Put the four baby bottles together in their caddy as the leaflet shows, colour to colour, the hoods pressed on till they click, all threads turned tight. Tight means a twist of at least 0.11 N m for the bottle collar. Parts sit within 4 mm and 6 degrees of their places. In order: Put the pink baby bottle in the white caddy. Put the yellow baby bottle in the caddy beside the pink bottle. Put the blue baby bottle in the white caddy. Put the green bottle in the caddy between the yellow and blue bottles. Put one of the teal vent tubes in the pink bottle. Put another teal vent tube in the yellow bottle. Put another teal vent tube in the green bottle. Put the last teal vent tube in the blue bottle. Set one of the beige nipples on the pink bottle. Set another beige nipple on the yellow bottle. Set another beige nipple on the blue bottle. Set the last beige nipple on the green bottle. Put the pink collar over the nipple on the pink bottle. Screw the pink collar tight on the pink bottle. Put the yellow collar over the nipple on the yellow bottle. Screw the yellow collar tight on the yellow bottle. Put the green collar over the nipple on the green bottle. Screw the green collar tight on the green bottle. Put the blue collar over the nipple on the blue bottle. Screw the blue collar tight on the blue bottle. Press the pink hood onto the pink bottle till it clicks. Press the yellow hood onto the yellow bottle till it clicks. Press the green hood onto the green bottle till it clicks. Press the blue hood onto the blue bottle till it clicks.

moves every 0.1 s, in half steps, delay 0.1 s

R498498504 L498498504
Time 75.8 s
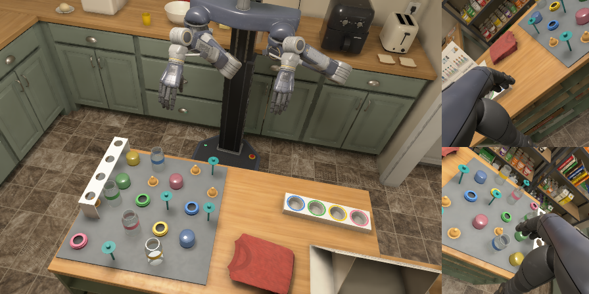C547 R470698500500600500474500403096t515488623i521606624m504606625r487607622l472604602e523694559 L573703510500600500526500597096t515512623i521394624m504394625r487393622l472396602e647689553

hold
Li501500500r500511501l500502501
Li502500500m501500500r500542494l502524507
Li502500500m502500500r502563467l506554496
Lr503549448l507560468
Ll504536455
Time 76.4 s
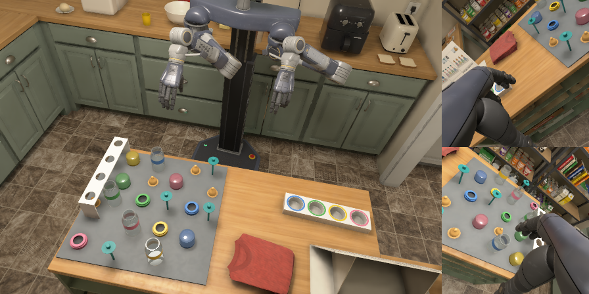C547 R470698500500600500474500403096t515488623i521606624m504606625r487607622l472604602e523693559 L573703510500600500526500597096t515512623i523395624m505394625r489452600l476440604e647689553

Ll501509466
Lr500500496l500499488
Lt500499500i500502501m500501500r500499495l501499494
R491496511500502500500 L488498497t500491501i500512501m500509500
R478492525500504500500 L474498486t500489501i500514501m500512500
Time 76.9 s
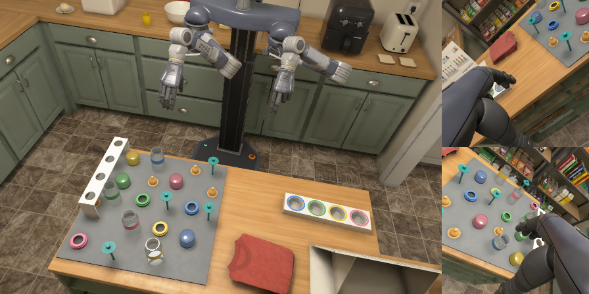C547 R470698500500600500474500403096t515488623i521606624m504606625r487607622l472604602e523693559 L573703510500600500526500597096t515511623i523396625m506395625r490460568l479461561e647689553

R459484541498506499500 L452508471500502500500t500486501i501511500m500512500
R443478558498510499500e487476490 L428520456500504500500t500488500i501510500m500512500
R434474569500514500500e490458493 L413530445498506499500t500488500i500504500m500512500e442494439
R432472572500514500500e493444497 L408536443498506499500t500494500i500504500m500505500
R434470573500516500500e486440496 L408540443497506501500t500499500i500499500
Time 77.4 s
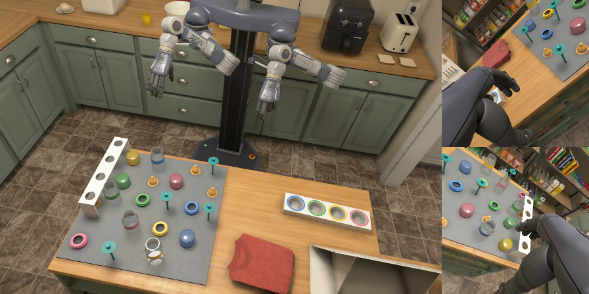C547 R456692514500600500465500406096t515488623i521606624m504606625r487607622l472604602e521688558 L556708498500600501529499596062t515491624i524414626m506415625r490460566l479461559e636687541

R434474573502516501500e482444496 L408542443497506501500t500491500i500505500m500504500r500500499l500500499
R432472572502516501500e474444495 L408542441497508501500t500498500i500503500m500503500r499500500l499500500
R432472572500516500500e460452491 L406544442499508502500t500492499i500504499m500505499r500500499l500500499
R432472572500516500500 L406542442499506502500t500503500i500501500m501500500r500500501l500500501
R431472574502516501500e435478479 L408542441497506501500
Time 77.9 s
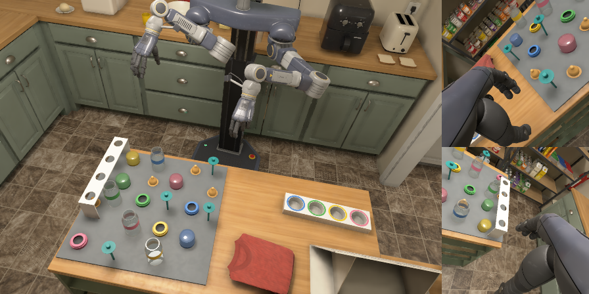C547 R436684535500600499450499413096t515488623i521606624m504606625r487607622l472604602e511671555 L528721479500600501536499593051t515484624i524418625m506419625r490460565l479461559e611690525

R431472574502516501500 L408544441497506501500i500499500
R434472573500516500500 L408544441497506501500m500499500
R437474570500514500500e425476492 L417544447498506499500
R442476566500512500500e422484493 L427540453497504501500
R453480551500510500500e434490496 L446534464497504501500
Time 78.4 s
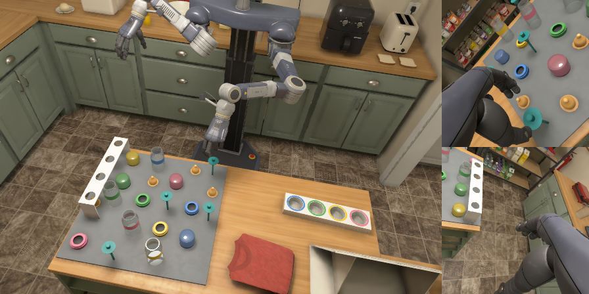C547 R419678552500600500439500421096t515488623i521606624m504606625r487607622l472604602e495665552 L506733465501600501541499591056t515488625i524418625m507418625r490460566l479461560e590693521

R468484536500506500500e449500496 L468528479
R486490520e469506497 L487518490
R499496508500502500500
hold
hold
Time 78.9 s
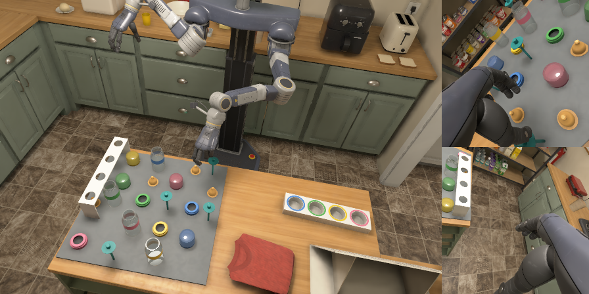C547 R413675559500600500436500423096t515488623i521606624m504606625r487607622l472604602e483664552 L499738460501600500542500591056t515488625i524418625m507418625r490460566l479461560e580695521

L501498503
hold
hold
R503498503 L500496504
hold
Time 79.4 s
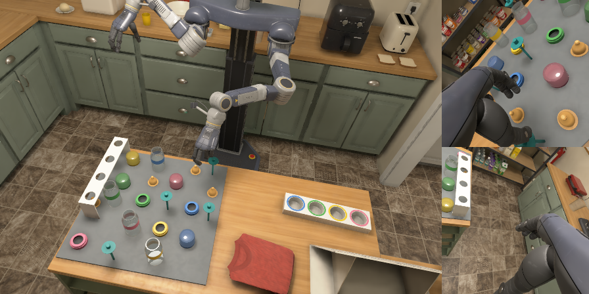C547 R413675559500600500436500423096t515488623i521606624m504606625r487607622l472604602e483664552 L499738460501600500542500591056t515488625i524418625m507418625r490460566l479461560e580695521

hold
hold
hold
Re483520494
Re467538490
Re470530493
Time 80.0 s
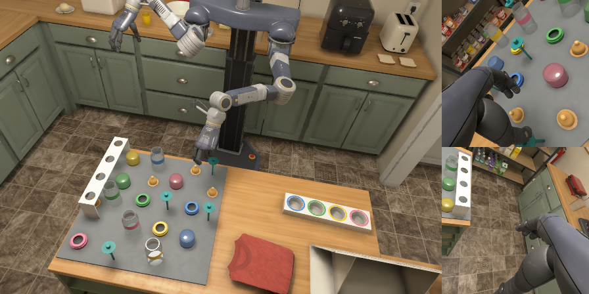C547 R413675559500600500436500424096t515488623i521606624m504606625r487607622l472604602e482665551 L499738460500600500542500591056t515488625i524418625m507418625r490460566l479461560e580695521

hold
hold
hold
hold
B504499499
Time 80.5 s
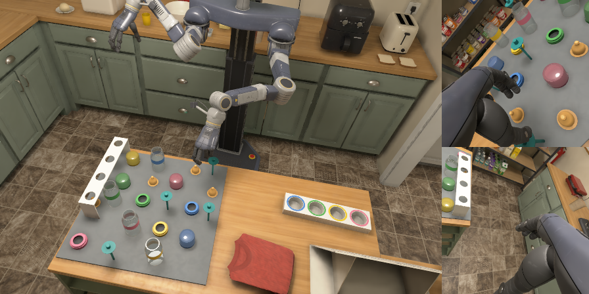C547 R413675559500600500436500423096t515488623i521606624m504606625r487607622l472604602e478669550 L499737460501600500542500591056t515488625i524418625m507418625r490460566l479461560e580695521

B511497498
B519494498
B526492497
B532490496
B537488495
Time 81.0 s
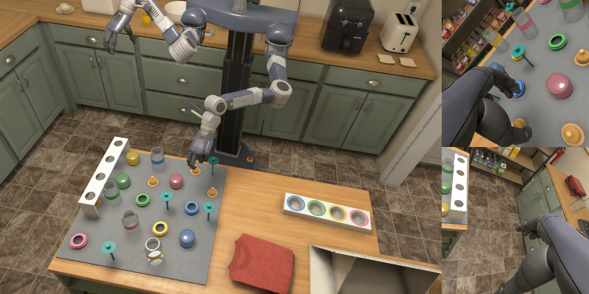C547 R408675552500600500435500424096t515488623i521606624m504606625r487607622l472604602e474669544 L493738452500600500543500590056t515488625i524418625m507418625r490460566l479461560e575695514

B542486494
B546485494
B549484494
R499500502 B551484493
B552484493
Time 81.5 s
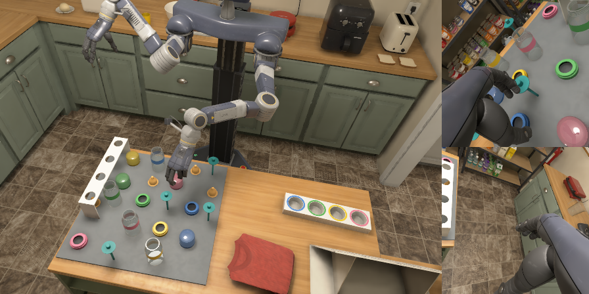C547 R391675533500600500433500426096t515488623i521606624m504606625r487607622l472604602e458669525 L474738432500600500545500589056t515488625i524418625m507418625r490460566l479461560e559695492

B552483493
B551483493
B548485493
B545486494
B542487494
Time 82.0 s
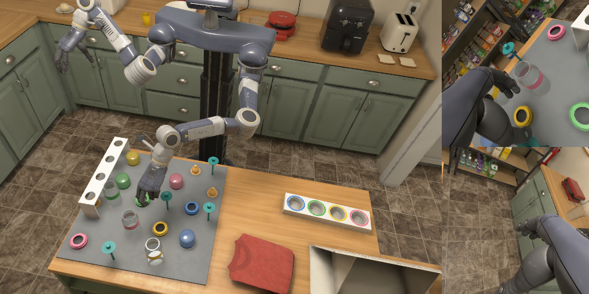C547 R371675510501600500431500428096t515488623i521606624m504606625r487607622l472604602e435669498 L451738407501600500548500588056t515488625i524418625m507418625r490460566l479461560e536695463

B537488495
B531490496
B525492497
B518494497
B511497498
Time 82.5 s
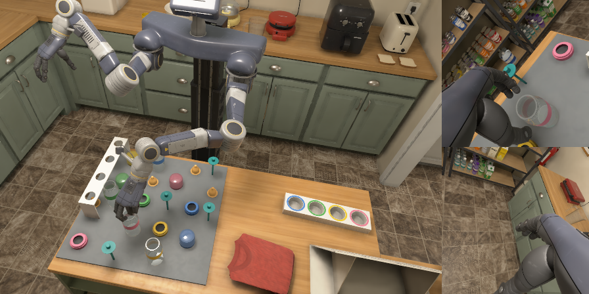C547 R360675499501600500430500429096t515488623i521606624m504606625r487607622l472604602e425669487 L439738394501600500549500587056t515488625i524418625m507418625r490460566l479461560e526695450

hold
hold
L505498502
hold
hold
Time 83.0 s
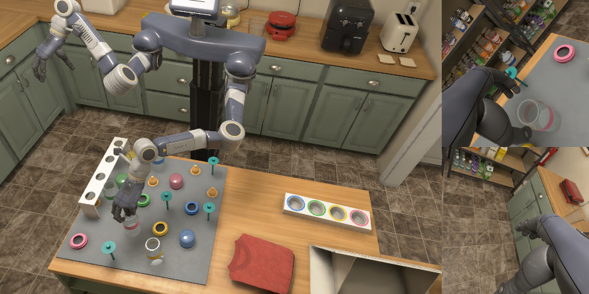C547 R360675499500600499430500429096t515488623i521606624m504606625r487607622l472604602e424669485 L438737394500600500549500587056t515488625i524418625m507418625r490460566l479461560e524695447

hold
hold
hold
R503498503 L503500503
L503510503
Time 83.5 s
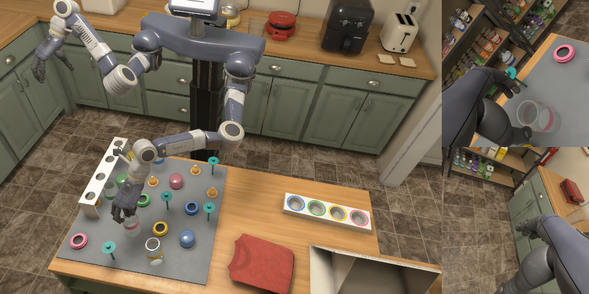C547 R360675498500600500430500429096t515488623i521606624m504606625r487607622l472604602e424669485 L438738393501600500549500587056t515488625i524418625m507418625r490460566l479461560e523695447

L501522503
L502532501
L502538501t500496500i500504500m500504500
L504530502499502502500t500495500i500505500m500505500
L503518503t500495500i500505500m500505500
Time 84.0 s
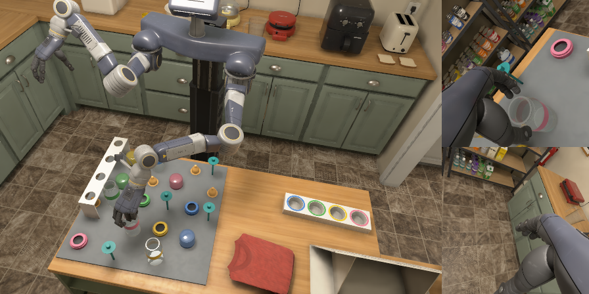C547 R359675498500600500430500429096t515488623i521606624m504606625r487607622l472604602e424669485 L438746393501600500549500587052t515487625i524420625m507420625r490460566l479461560e523699448

L501506503t500496500i500505500m500505500
L501502503t500496500i500505500m500505500
Lt500496500i500505500m500505500
Lt500501500i499500500m500505500
Lt500495499i500502499m500502499r500500499
Lt501485497i499506499m500505498r500500498l500500498
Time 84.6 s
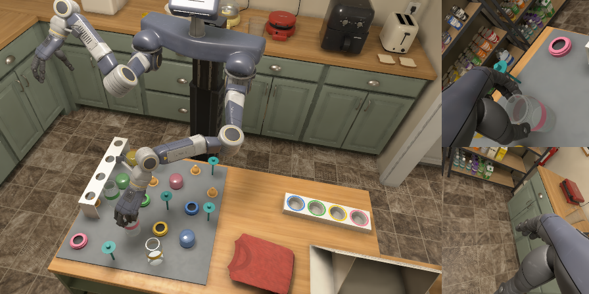C547 R360675498500600500430500429096t515488623i521606624m504606625r487607622l472604602e424669485 L438747393500600500550500587041t515483625i524426625m507427626r490460566l479461560e524701448

Lt502475494i499511498m499509497r500500497l501500497
Lt502474493i499512497m499512496r500500497
L504498502i499514497m499513496r500500497l501499497
Lr500500497
Lt502476494m500513496r500500497l500500498
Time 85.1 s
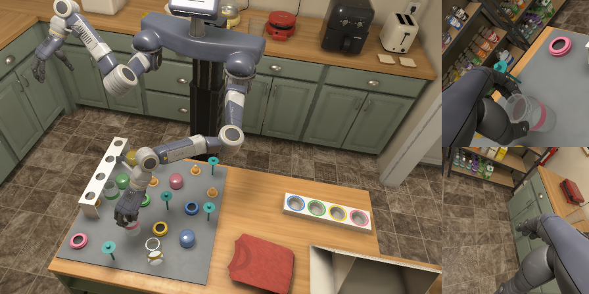C547 R360675498500600500430500429096t515488623i521606624m504606625r487607622l472604602e424669485 L438747393500600500550500587037t515479624i524427625m506427625r490460563l479461556e524701448

Lr500500497l500500498
hold
Lr500499497l500499498
L503488503500498500500
L503468503
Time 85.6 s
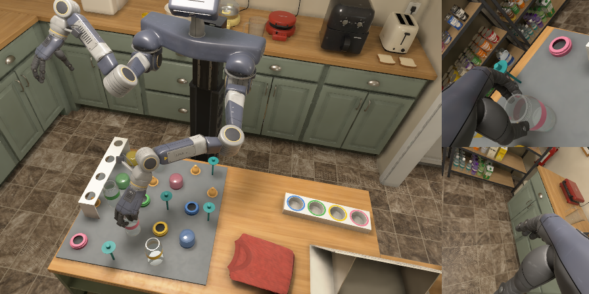C547 R360675498500600500430500429096t515488623i521606624m504606625r487607622l472604602e424669485 L438747393500600500550500587037t515479624i524427625m506428625r490460558l479460553e524701448

L508440501500494500500r500499499l500499499e502466496
L516416503500490500500e502456495
R503498503 L529408504500490500500e513454495
L543414506500490500500r499499499l500500499
L562426508500488500500
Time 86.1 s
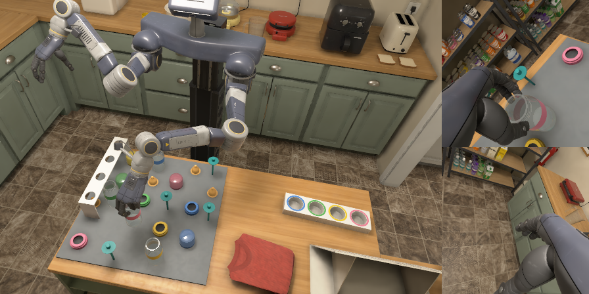C547 R359675498500600500430500429096t515488623i521606624m504606625r487607622l472604602e424669485 L443728394500600499543501590037t515479624i524428625m506428625r490459557l478458552e526692447

L577442509502488501500
L593458507502486501500e572484502
L610472510500486500500e585492506
L619484513501484498500e590500515
L624494512501482498500e594508521
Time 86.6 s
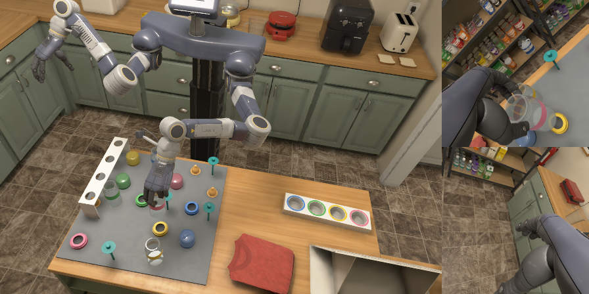C547 R360675498500600500430500429096t515488623i521606624m504606625r487607622l472604602e424668485 L467715396499600499531501595037t515479624i524428625m506428625r490458556l478459551e545686447

L624500512503482499500e595514528
L624498512502482501500e591508537
L626502513500482500500e588510542
L625498511500482500500
L624498512501482498500
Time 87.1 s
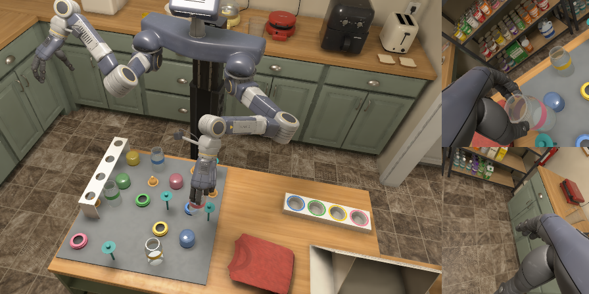C547 R360675498500600500430500429096t515488623i521606624m504606625r487607622l472604602e424669485 L502715399499600499514501599037t515479624i524428625m506428625r490458556l478459551e572689457

L624498512501482498500e569514556
L624500512501482498500e565510560
L624500512502480501500e558510561
L621500513502480501500e552512563
L621498513501480498500e544514562
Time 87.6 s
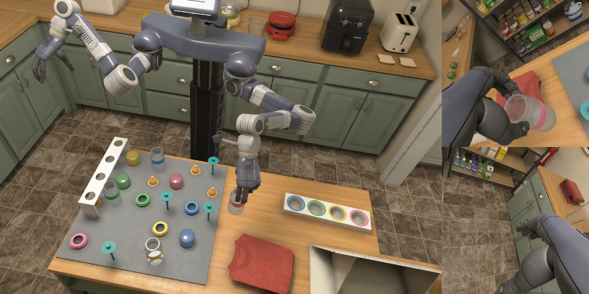C547 R360675498500600500430500429096t515488623i521606624m504606625r487607622l472604602e424669485 L537716402499600500496500600037t515479624i524428625m506428625r490458556l478459551e591693474

L621498513501480498500e537510559
L624500512500480500500e533510559
L624498512500482500500e530508560
L621496513499482497500e521504549
L621498513499480497500e517506545
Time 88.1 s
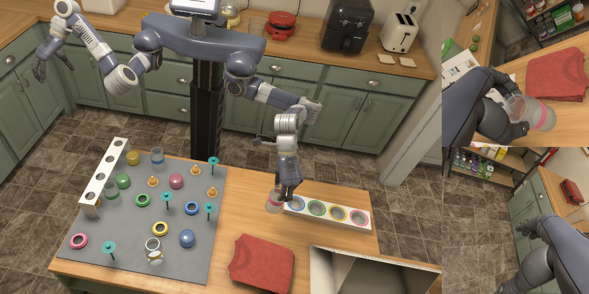C547 R360675498500600500430500429096t515488623i521606624m504606625r487607622l472604602e424669485 L571716405499600500478500597037t515479624i524428625m506428625r490458556l478459551e602696491

L622498512500480500500e514504542
L622498512500482500500e511500534
L621498513500482500500e509498528
L623498514500482500500e507496523
L623498514499482497500e505492513
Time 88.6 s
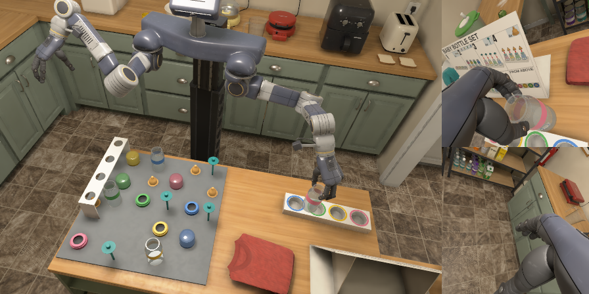C547 R360675498500600500430500429096t515488623i521606624m504606625r487607622l472604602e424669485 L605716408499600500460499592037t515479624i524428625m506428625r490458556l478459551e606697503

L621498513499482497500e503490508
L621498513499482497500e501488498
L619504513498482499500e499490493
L615514513498484499500e499488484
L605526510501486498500
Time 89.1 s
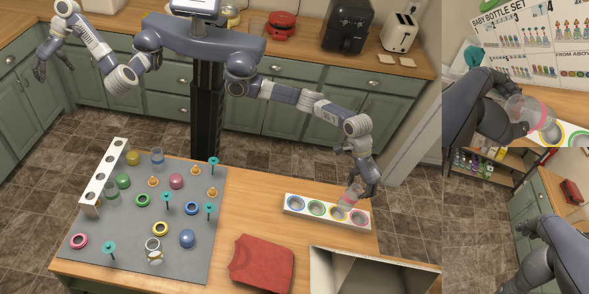C547 R360675498500600500430500429096t515488623i521606624m504606625r487607622l472604602e424669485 L640717411499600500445500584037t515479624i524428625m506428625r490458556l478459551e606694504

L591540508501488498500
L567556506499488497500
L544568505499490497500
L524564504499492497500
L510550502
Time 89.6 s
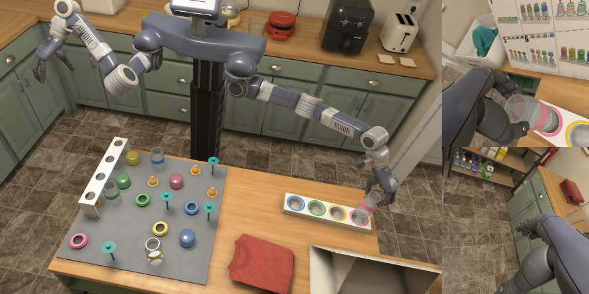C547 R360675498500600500430500429096t515488623i521606624m504606625r487607622l472604602e424669485 L660732413499600500437499577037t515479624i524428625m506428625r490458556l478459551e605696499

L501530503498498499500
L497510503500498500500t503475494i498514497m500512496r500499500
hold
hold
hold
